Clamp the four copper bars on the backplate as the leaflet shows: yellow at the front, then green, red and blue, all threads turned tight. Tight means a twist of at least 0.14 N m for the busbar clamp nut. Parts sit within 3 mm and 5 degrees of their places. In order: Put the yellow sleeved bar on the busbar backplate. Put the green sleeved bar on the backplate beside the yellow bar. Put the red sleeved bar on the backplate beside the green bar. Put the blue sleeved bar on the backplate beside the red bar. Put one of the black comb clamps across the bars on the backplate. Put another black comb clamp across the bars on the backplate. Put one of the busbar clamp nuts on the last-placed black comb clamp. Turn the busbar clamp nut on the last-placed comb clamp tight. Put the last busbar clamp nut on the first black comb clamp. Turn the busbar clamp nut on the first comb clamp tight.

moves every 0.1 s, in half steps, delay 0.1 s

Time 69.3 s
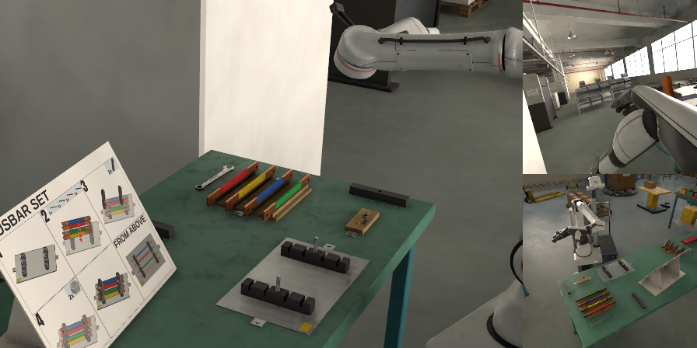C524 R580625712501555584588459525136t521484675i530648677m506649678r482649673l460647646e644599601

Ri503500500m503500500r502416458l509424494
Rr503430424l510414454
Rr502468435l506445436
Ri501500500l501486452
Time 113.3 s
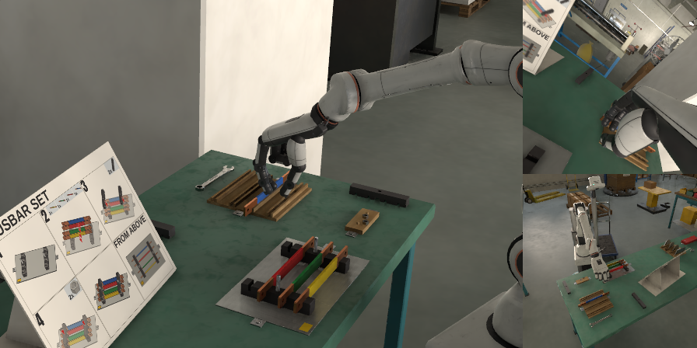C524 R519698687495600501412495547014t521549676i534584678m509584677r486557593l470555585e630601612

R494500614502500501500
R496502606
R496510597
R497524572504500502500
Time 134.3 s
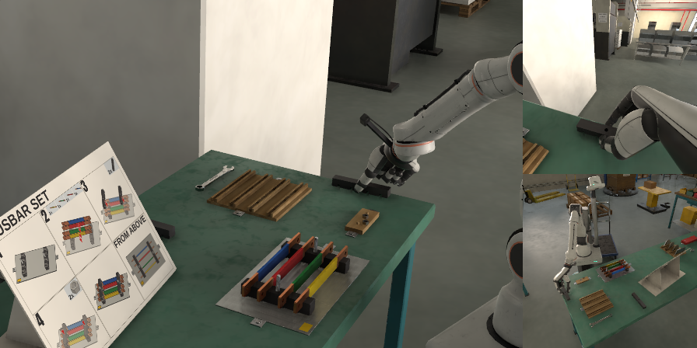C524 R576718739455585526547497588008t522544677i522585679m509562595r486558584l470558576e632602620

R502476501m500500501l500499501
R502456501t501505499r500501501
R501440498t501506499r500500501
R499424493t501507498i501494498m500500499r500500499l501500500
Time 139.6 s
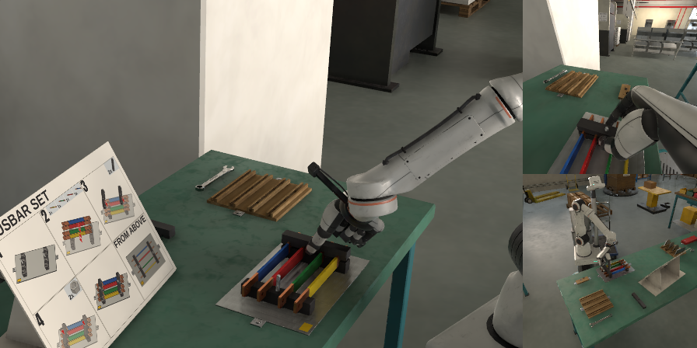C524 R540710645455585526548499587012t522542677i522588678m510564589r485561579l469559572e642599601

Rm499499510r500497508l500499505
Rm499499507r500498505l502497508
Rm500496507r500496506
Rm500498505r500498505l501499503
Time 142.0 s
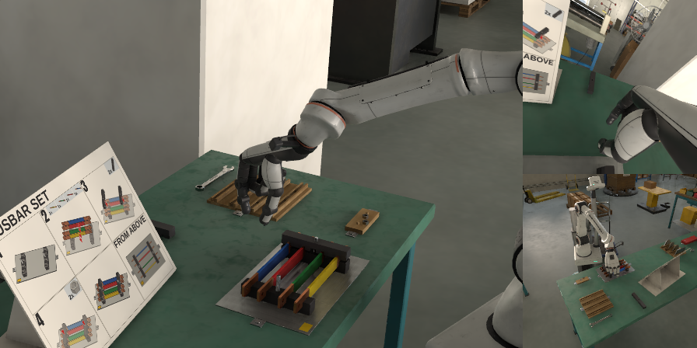C524 R506699656492599493433500574020t521537677i523595678m508562605r486557594l470556584e629601606

R468500510507470495500
R468498510509470496500
R469498509508470497500
R470498510508472497500
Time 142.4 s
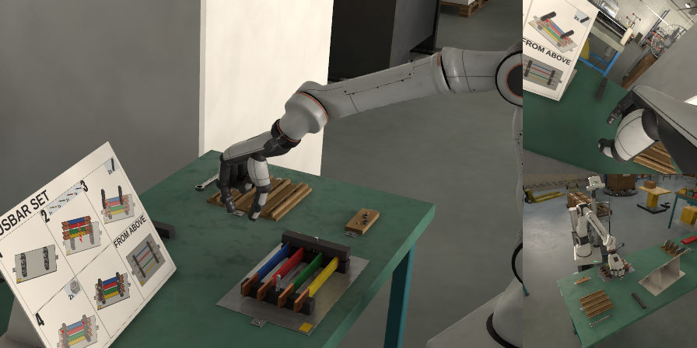C524 R498699659498600498417500556020t521537677i522596678m508562605r486557594l470556584e621603610

R470500510508470497500
R469500509508470497500i500499500
R470498510510470498500
R471498508509470500500
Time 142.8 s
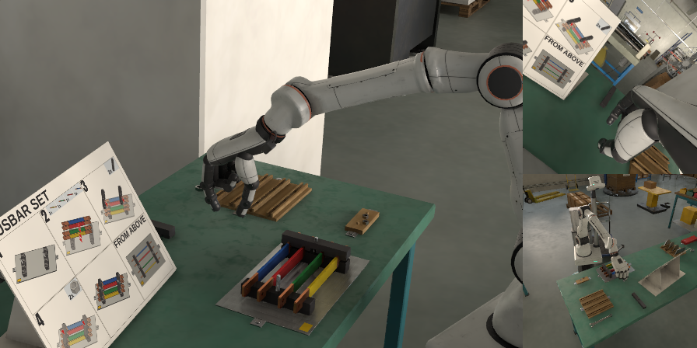C524 R491699661502600504406500535020t521537677i522596678m508562605r486557594l470556584e614605613

R471498508509470500500
R470498510511470501500
R471498508511470501500
R473498509508470502500m499500500
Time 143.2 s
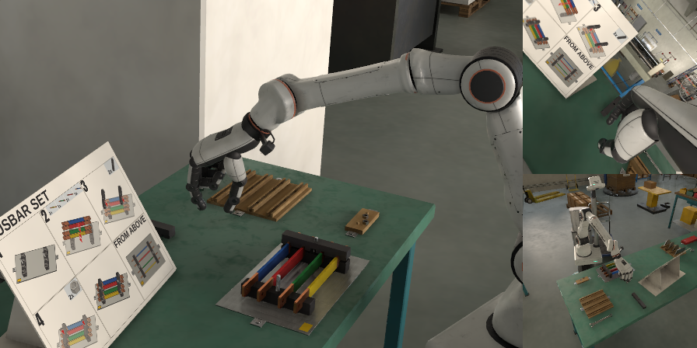C524 R484699663501599513401499512020t521537677i522595678m508562605r486557594l470556584e608608616

R473498509508472502500
R472498511510472503500
R473498509510470503500
R473498509509470505500i501500500
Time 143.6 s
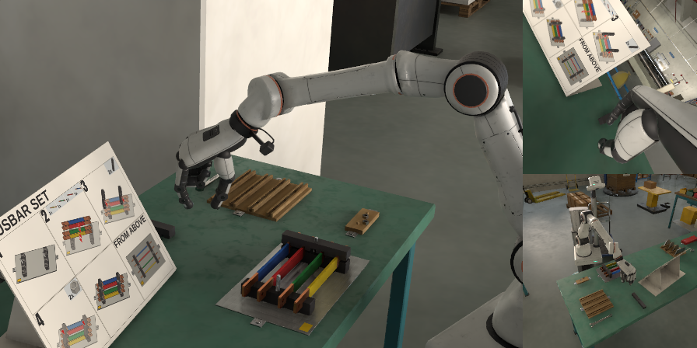C524 R475699666496598521401499485020t521537677i522595678m508562605r486557594l470556584e601612620

R470500510509468505500
R461500514512458506500m499500500
R452500520515448510500
R448500523516442513500
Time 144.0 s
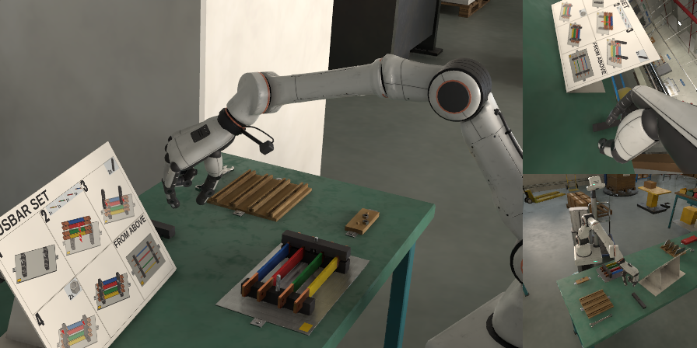C524 R466699669485595527410499457020t521537677i524595678m507562605r486557594l470556584e593619626

R447500525515440514500m499500500
R450502524512444515500
R455508522510450516500i501500500
R459518519508456515500m499500500
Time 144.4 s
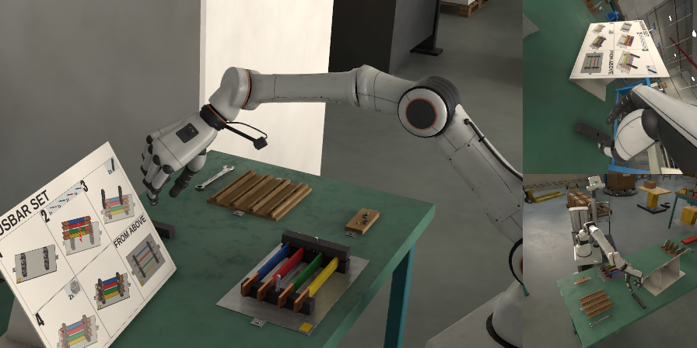C524 R455699673466590527434498425020t521537677i524595678m507562605r486557594l470556584e585630633

R464534518505470512500
R473542513502482505500
R485538508m499500500
R496524503
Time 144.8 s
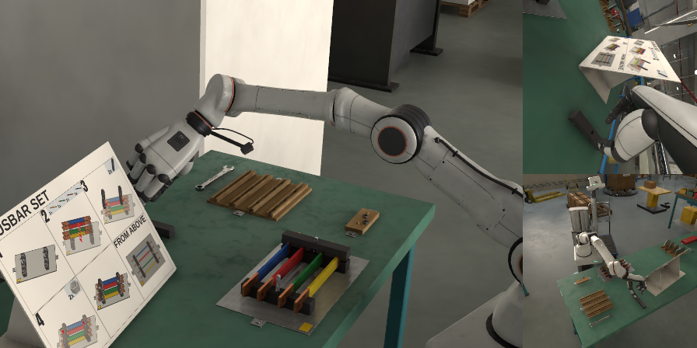C524 R445706676453586521455497411020t521537677i525595678m506562605r486557594l470556584e575648641

R503508499
R503500499m499500500
hold
Ri500500499m499500500
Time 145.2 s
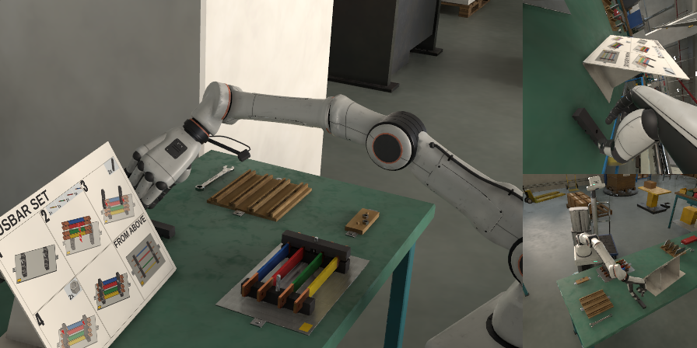C524 R444709676453586520455496411020t521537677i525595678m505562605r486557594l470556584e575650642

Ri501500500m498500500
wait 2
Ri500501500m499500500
Rm498500500
R504496500
Ri500500499
R504496500
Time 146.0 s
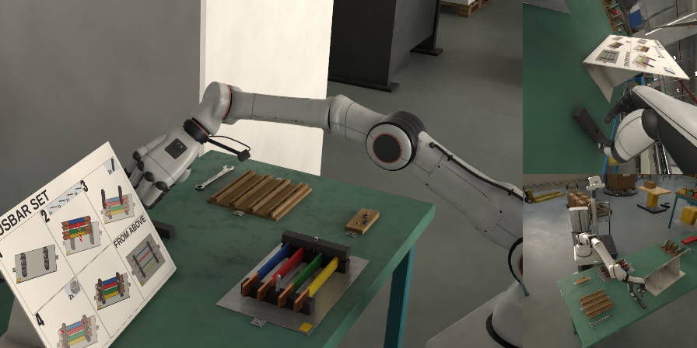C524 R445709677453586520455496411019t521537677i528595678m503562605r486557594l470556584e575649642

Ri501500500m498500501
hold
hold
R504508500
R506522501502498501500
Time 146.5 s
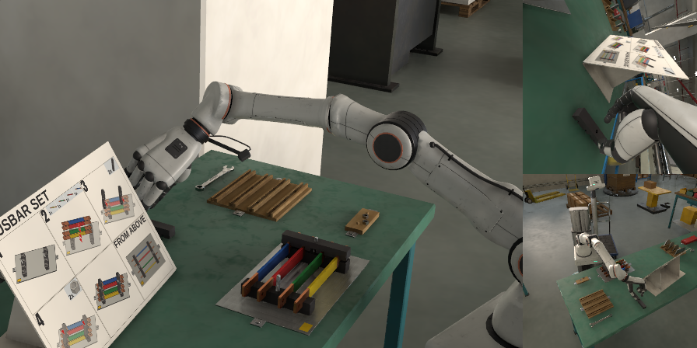C524 R445709677453586520455496411020t521537677i530595678m501561605r486557594l470556584e575649642

R504528500
R504526500
R503524499
R504522500
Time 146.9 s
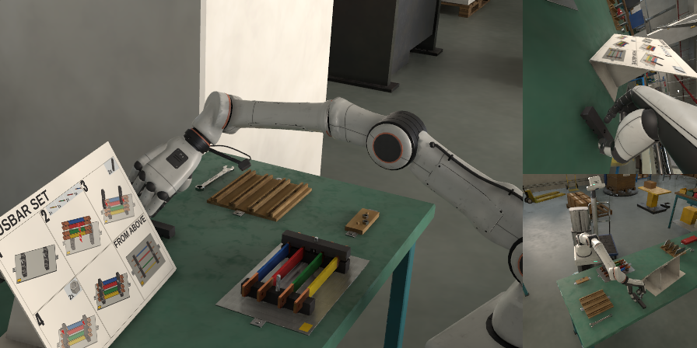C524 R445717677452585521456497410020t521537677i530595678m501561605r486557594l470556584e575650642

R504512497r499500500
hold
Ri498500500
R504502500500500500500i497500500m499501500
Ri496500500
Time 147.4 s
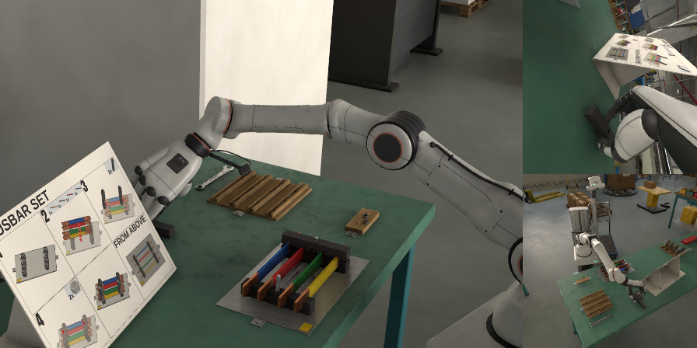C524 R445718676452585521456497410019t521537677i530595678m501561605r485557594l470556584e575649642

R502500501i496500500
R502500501i495500500
Rt500503500i497503500m500501501
Rt500505500i500499500
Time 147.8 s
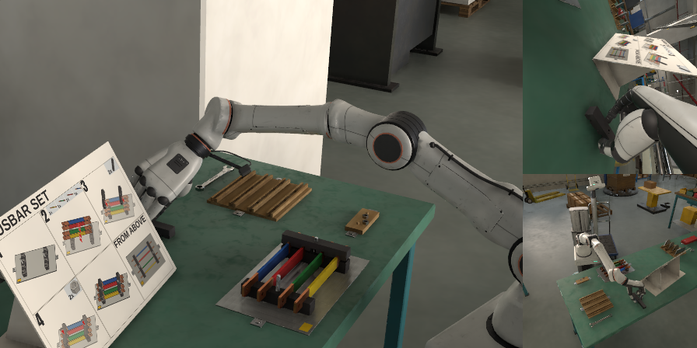C524 R445718676452585520456496410019t521537677i528595678m501561604r485557594l470556584e575649642

Rt500505500i501499500
Rt500505500i501500500m499501501
Rt500504500
Rt500504500
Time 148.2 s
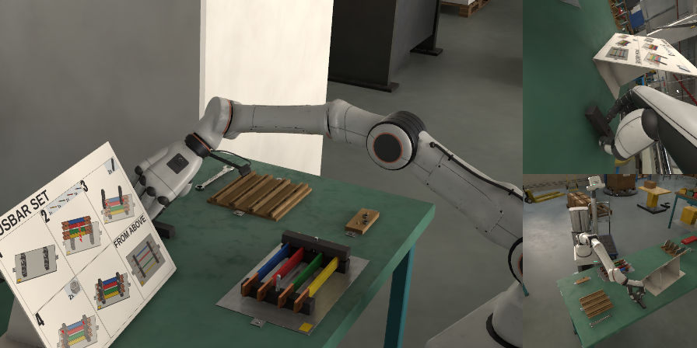C524 R445718677452585520456496411014t522544677i529596678m501561605r485557594l470556584e575649642

Rt500500499i500505500
Rt500503499i500501500m500501499r500500499l501500499
Rt500507498i501496499m500500496r500500496l501500496
Rt500508498m500499495
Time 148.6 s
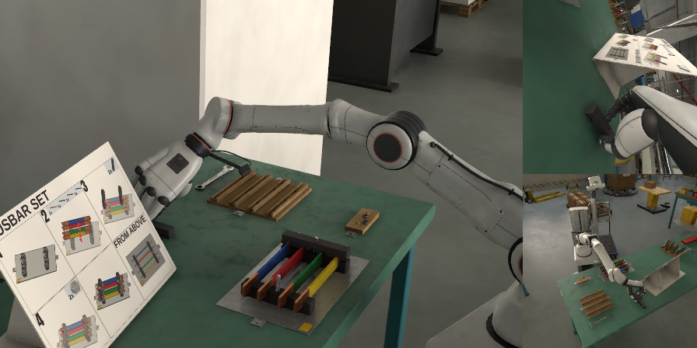C524 R445718677452585521455496411012t522545676i530597678m501561605r485557594l470556584e575649642

Rm500499495r500500496l501501496
Ri500497499m500499495r500501496l501501496
Ri498497499m501499495r500501496
Rt500501500i497497500m503500495r500501496l500501497
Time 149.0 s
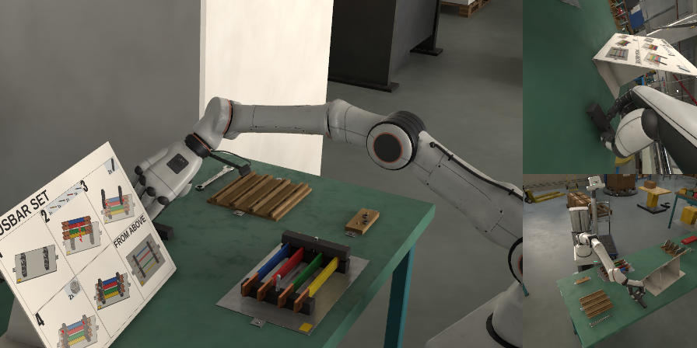C524 R445718676452585520456496411005t522552675i530594677m502561598r485557587l470557578e575649642

Ri496498500m503500495r500501496l500501497
Rm503500496r500501496l500501497
Ri498498500m502501497r500501496l500501497
Rt500498501i498502500m502502499r500502498
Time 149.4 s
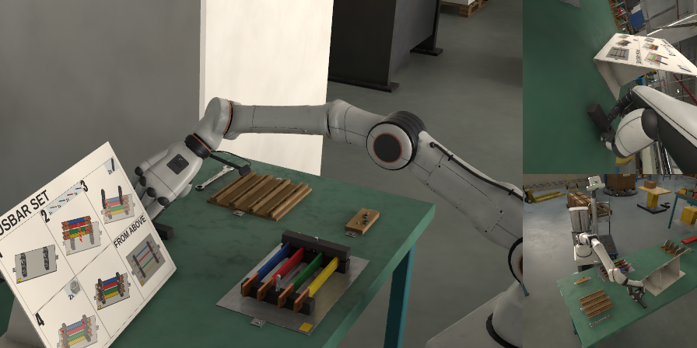C524 R445718677452585520456497410005t521551675i526594677m505560592r485558583l469559575e575649642

Ri498501500m502502501r500502500l501499501
R502494501t499499500m501501503r500501502l501499502
R502492501t500501500i498499500m501500503r500500503l501499503
R503492499t501502500i499498500
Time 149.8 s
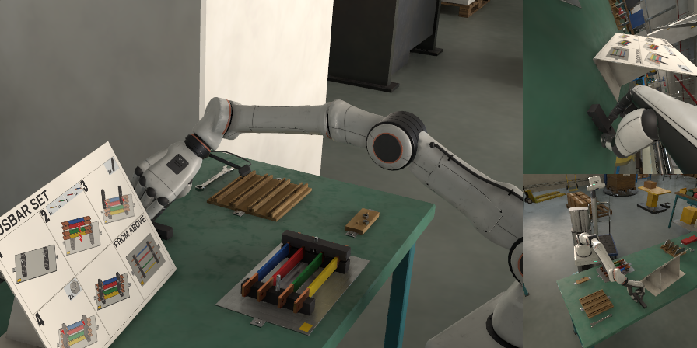C524 R445718677452585521456497410008t521549676i524595677m507562593r486559583l469558575e575650642

R503490499t500501501i498500501m500500512r500498511l501497509
R503486499t500501501i499498501m500500511
R503482499t500502500i499497500m501500509
R503480499t500504500i499494500r500500502
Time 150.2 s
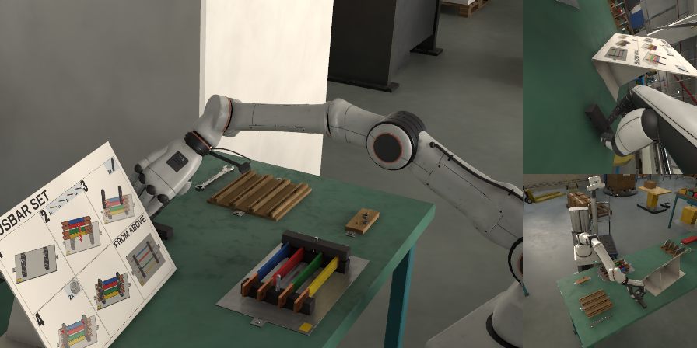C524 R445716677452585521456497410006t521550677i522595679m508562604r486557593l470555584e575649642

R503480499t500504500i500494500
R504482500i500495500
R504488500t500503500i501493500
Rt500504500i500494500
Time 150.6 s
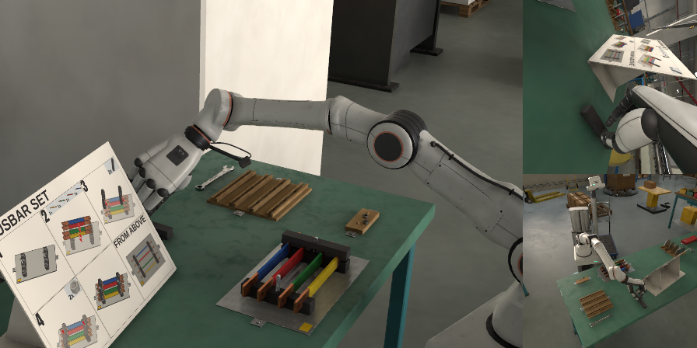C524 R445712677452585521456497410000t521555677i522588678m509561606r486557594l470555585e575648642

Ri500494500
Rt500504500i501493500
R503496499499500502500t500492500i500500499
R499496497494496504500t500486500i499507499
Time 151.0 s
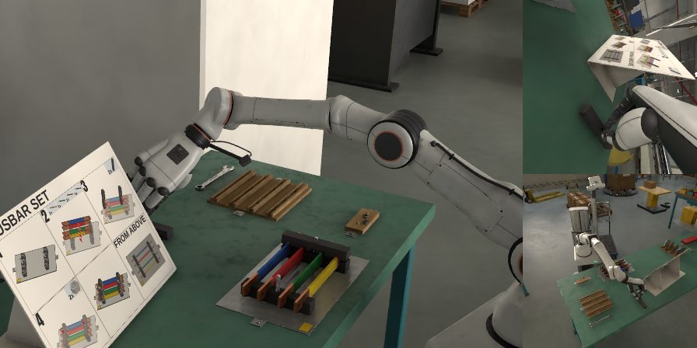C524 R445712677452585521456497410000t522558677i523581679m509562606r486557594l470555585e575648642

R497496496489494503500t500481500i499515500
R499498497492498503500t500486500i499513500
hold
R504496497
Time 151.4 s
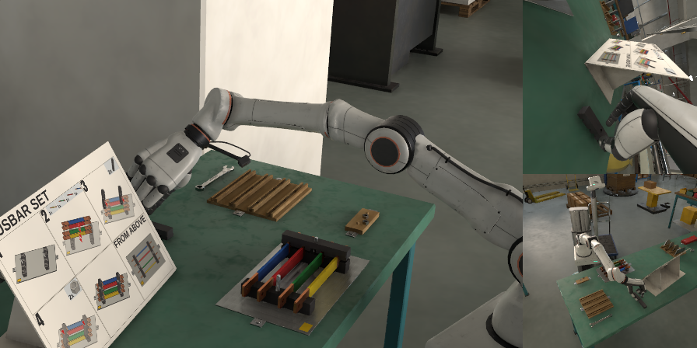C524 R444712676450585515458491410017t521539677i522593678m509562606r486557594l470555585e574652644

hold
hold
hold
hold
R503510499499498502500
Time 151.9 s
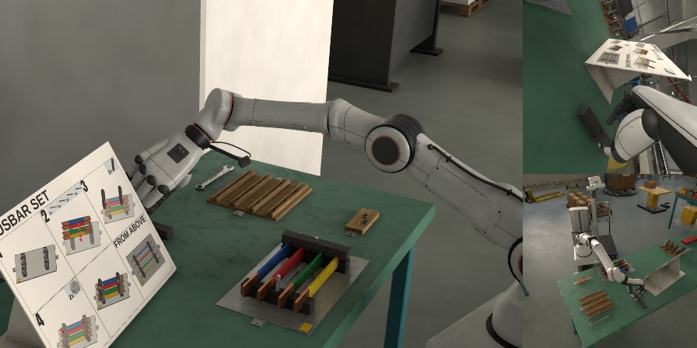C524 R444712676450585515458491410019t521538677i522595678m509562606r486557594l470555585e574651643

R501522498
R502528501
R503520499
R503512499
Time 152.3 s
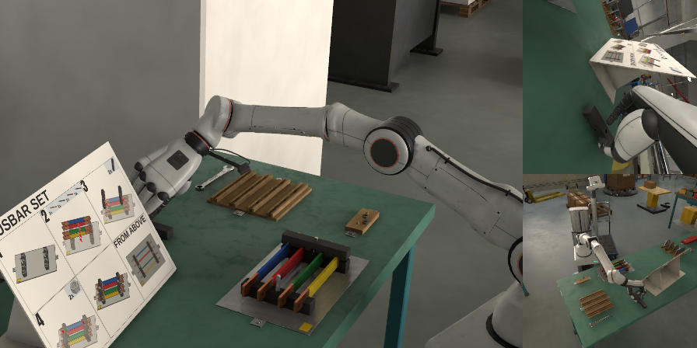C524 R444717676449585514458490410019t521538677i522595678m509562606r486557594l470555585e574653644

R503502499
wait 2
Rt500504500i499499500
Rt500506500i499497500
hold
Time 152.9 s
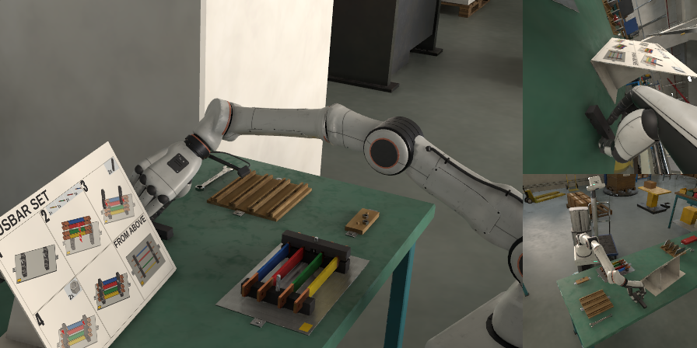C524 R444718675449585514458490410016t521541677i521594678m509562606r486557594l470555585e574653644

Rt500505500i500496500
Rt500504500i500496500
Rt500504500i500496500
Rt500505500i500496500
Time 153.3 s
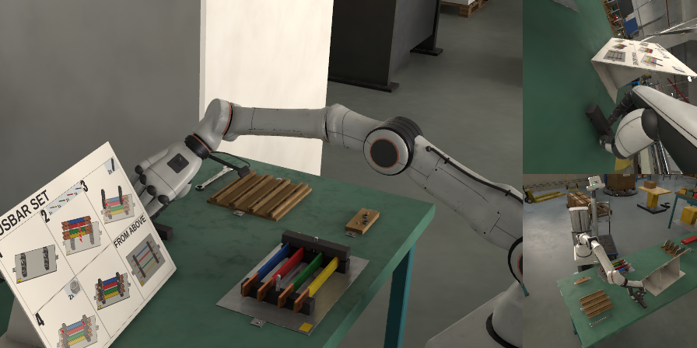C524 R444718675449585514458490410009t521546677i522590678m509561606r486557594l470555585e574653644

Rt501500500i500495500
Rt501503499i501497499m500500499r500500499
Rt501506498i501494498m500500496r500500497l501501497
Rt501510497i501493497m500499495r500500496l501501496
Ri501493498m500500495r500500496
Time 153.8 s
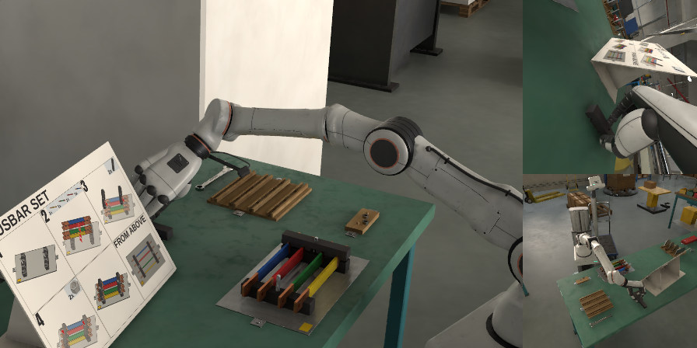C524 R444718675449585514458490410007t521547677i522588678m509562602r486557591l470556582e574653644

Rm500500495r500500496l501501496
Ri501492498m500500495r500500496
Rm500500496r500501496l501501497
R503494499m500500496r500501496l500501497
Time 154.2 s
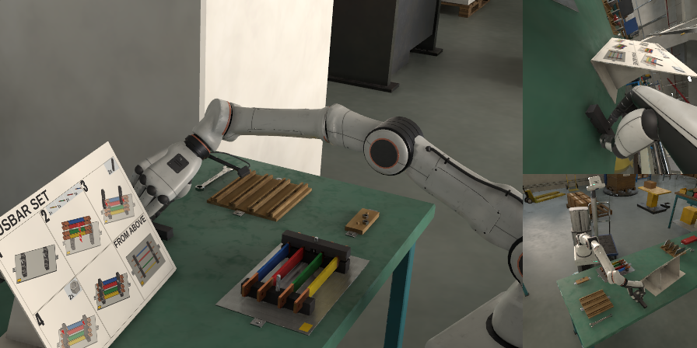C524 R444718675449585514458490410006t522547676i522588678m509562597r486557587l470557578e574653644

R503482499m500500496r500501496l500501497
R503466499m500500496r500501496l500501497
R504446500m500501496r500501496l500501497
R505432498
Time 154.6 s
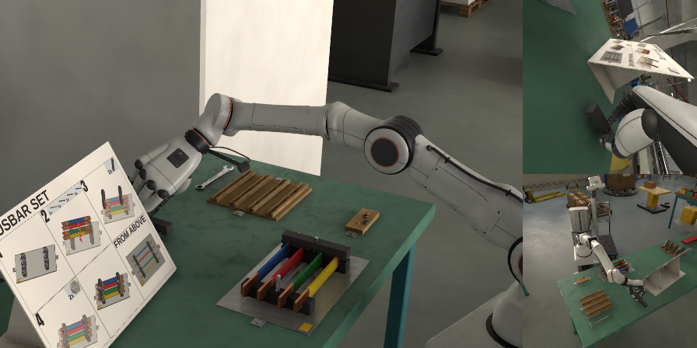C524 R444714675449585514458490410006t522547676i522588678m510562592r486559582l470558574e574652644

R513416491m500502498r499502498l500501498
R523416481
R535440466
R544474457
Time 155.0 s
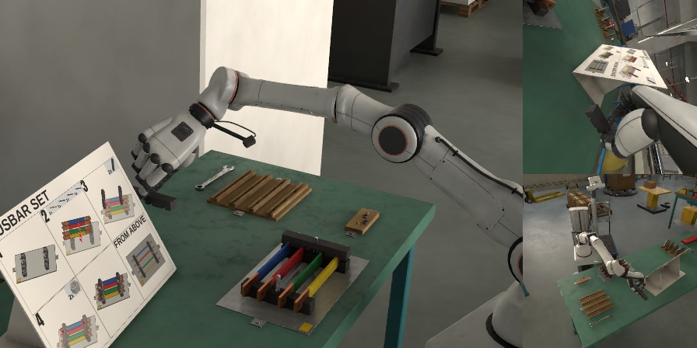C524 R447697673449585514458490410007t522547676i522588678m510564589r486560580l469559572e577645642

R551490452
R561490446
R569494434
R575496428
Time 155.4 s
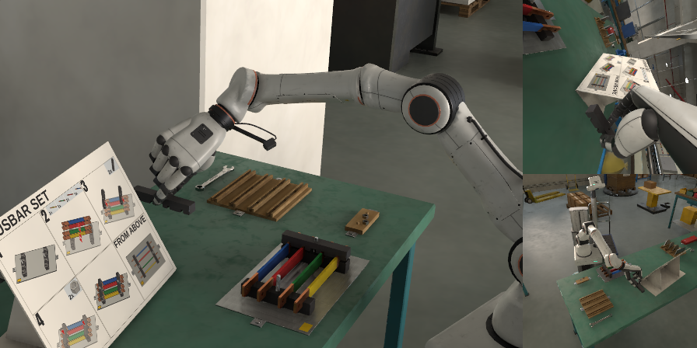C524 R459695661448584515458490410007t522547676i522588678m510564589r486560580l469559572e588626633

R576498426
R575498428499498497500
R575498428
R578496427
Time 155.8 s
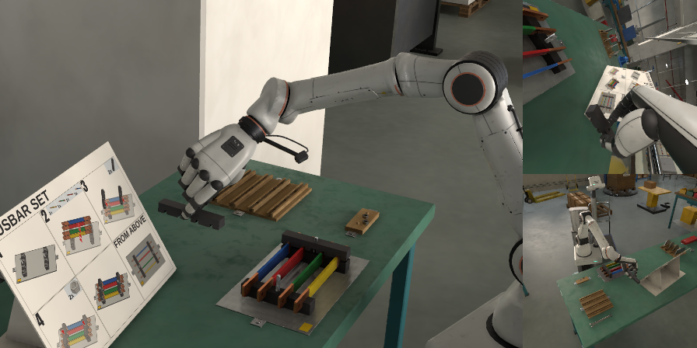C524 R475695645448584515458490410007t522547676i522588678m510564589r486560580l469559572e604612623

R576496426
R575498428
R575498428
R576498426498498499500
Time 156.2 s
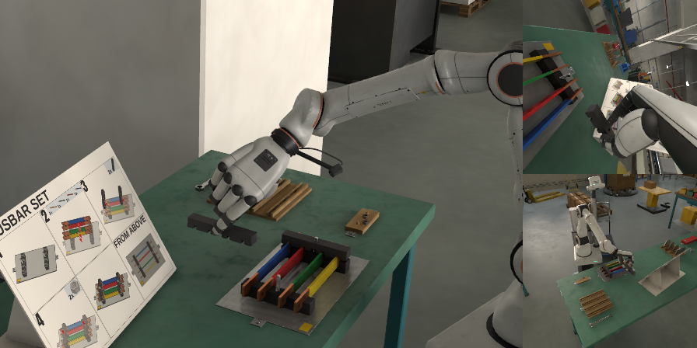C524 R494695627448584515458491410007t522547676i522588678m510564589r486560580l469559572e624602610

R575496428
R575498428
R572498429499498497500
R563504438
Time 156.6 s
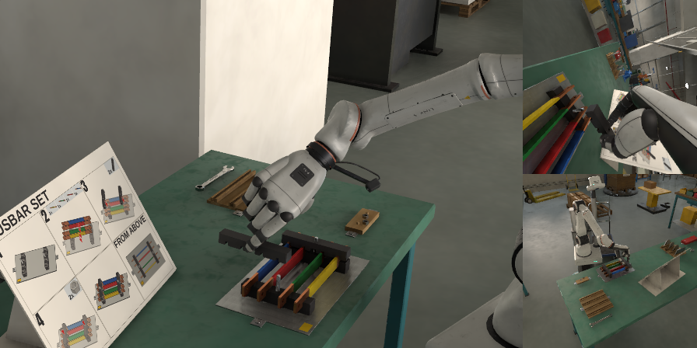C524 R511695612448584515459490409007t522547676i522588678m510564589r486560580l469559572e642599601

R552514450
R534522468
R516522486
R505516496
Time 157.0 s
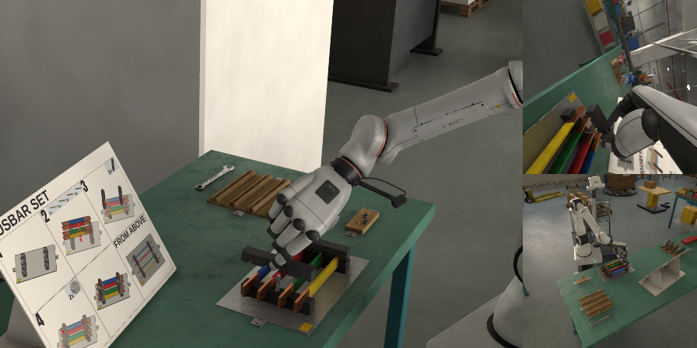C524 R519700604448584515459491409007t522547676i522588678m510564589r486560580l469559572e650600599

R502506501498498499500
R502498501498498499500
hold
hold
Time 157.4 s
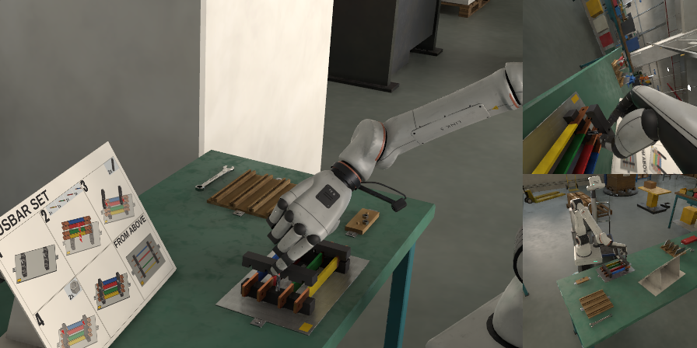C524 R519701604449585513460490409007t522547676i522588678m510564589r486560580l469559572e649599599

hold
hold
R501498503
R501500503
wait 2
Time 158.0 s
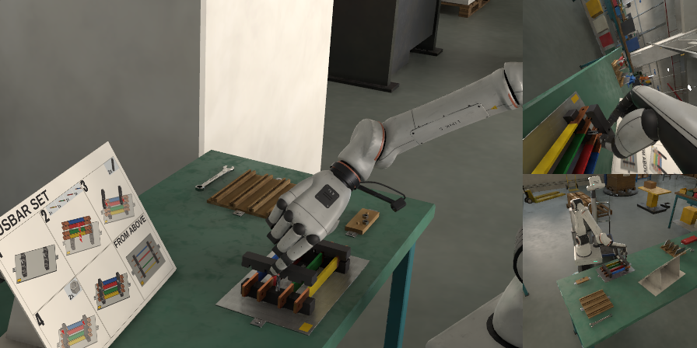C524 R519701604449585513460490409007t522547676i522588678m510564589r486560580l469559572e648599599

hold
R501502503503502499500
R500508504
R500510504
R503512504
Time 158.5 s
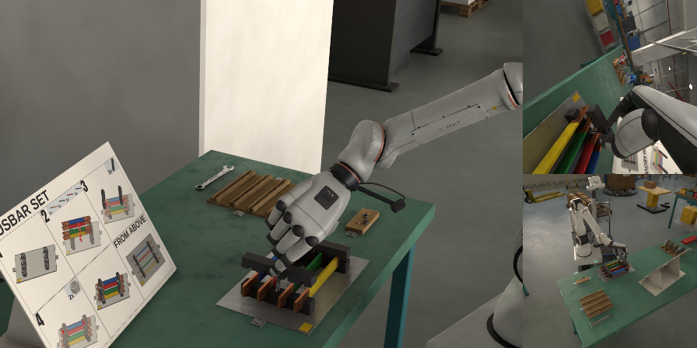C524 R518702604449585515459491409007t522547676i522588678m510564589r486560580l469559572e648599600

R504514502
R502514501
R502516501
R502518501
